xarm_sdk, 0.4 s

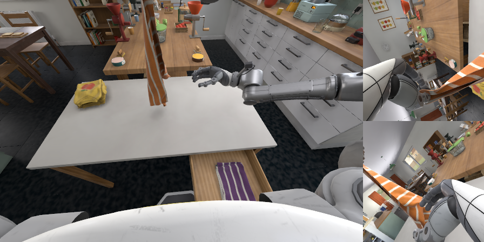R 599 -124 1085, -28 95 -15, 96 28 0, 50, tips 13 18 134, 25 84 135, 7 84 135, -12 84 131. L 663 51 1350, 11 92 -37, -98 16 9, 0, tips 18 -48 133, 26 -59 135, 6 -55 134, -11 -52 132. Base. Camera 130 -9 1411, 60 -5 -80, -9 -100 0
right.set_servo_cartesian([598.7, -123.8, 1085.5, -179.7, -81.6, 106.1])
right.set_gripper_position(407)
right.move_thumb(13.2, 17.9, 134.0)
right.move_index(25.1, 83.9, 135.4)
right.move_middle(6.5, 83.7, 135.2)
right.move_ring(-11.6, 84.5, 131.4)
left.set_servo_cartesian([663.0, 50.8, 1350.1, 166.8, 67.6, -111.3])
left.set_gripper_position(0)
left.move_thumb(18.2, -47.6, 132.6)
left.move_index(25.9, -58.8, 135.3)
left.move_middle(6.0, -55.2, 133.9)
left.move_ring(-11.4, -52.1, 131.6)
base.move(0.0, 0.0, 0.0)

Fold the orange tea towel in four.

right.set_servo_cartesian([598.1, -121.6, 1086.1, -181.0, -82.0, 105.3])
right.set_gripper_position(343)
right.move_thumb(14.2, 22.9, 134.0)
right.move_index(25.1, 78.9, 135.4)
right.move_middle(6.6, 78.7, 135.2)
right.move_ring(-11.6, 79.5, 131.4)
left.set_servo_cartesian([662.8, 51.1, 1350.8, 167.0, 67.6, -111.1])
left.set_gripper_position(1)
left.move_thumb(19.1, -64.1, 125.5)
left.move_index(22.9, -46.6, 130.3)
left.move_middle(5.7, -51.4, 131.7)
base.move(0.1, 0.0, 0.0)
